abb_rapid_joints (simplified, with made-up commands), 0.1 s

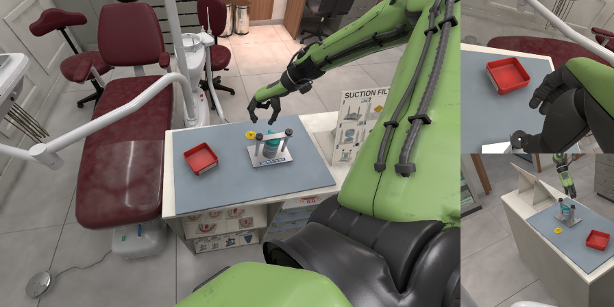R joints -47 123 89 35 98, 475 -384 234, -15 11 -98, 77 64 -5, 36, tips 15 22 124, 24 72 125, 6 72 125, -10 40 66. Torso joints 771. Base. Camera 113 -38 716, 50 -30 -81, -52 -86 0
MoveAbsJ [-46.6,123.2,88.8,35.5,98.3], v10, fine, tool0;
g_MoveTo 35.6;
Set_thumb [15.1,21.6,123.9];
Set_index [23.9,72.0,125.4];
Set_middle [6.2,72.3,125.4];
Set_ring [-10.0,40.0,65.8];
Set_torso [770.7];
Set_base [0.0,0.0,0.0];

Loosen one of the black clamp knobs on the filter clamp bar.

MoveAbsJ [-46.2,123.3,88.4,36.5,98.7], v200, fine, tool0;
g_MoveTo 36.2;
Set_thumb [15.1,21.4,124.5];
Set_middle [6.2,72.5,125.4];
Set_ring [-10.0,40.0,65.7];
Set_torso [742.9];
